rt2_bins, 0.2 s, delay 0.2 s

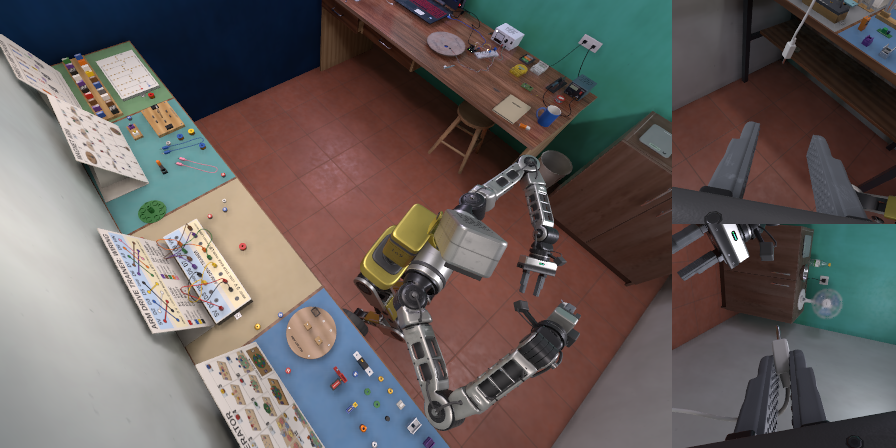R 380 -42 465, 31 89 -34, -21 41 89, 11. L 383 123 206, 36 -76 -53, -90 -43 0, 40. Base. Camera -41 -599 1245, -24 41 -88, 78 62 8

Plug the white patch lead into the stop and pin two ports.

0 131 143 128 124 117 139 255 128 128 128 128 128 128 163 128 128 128
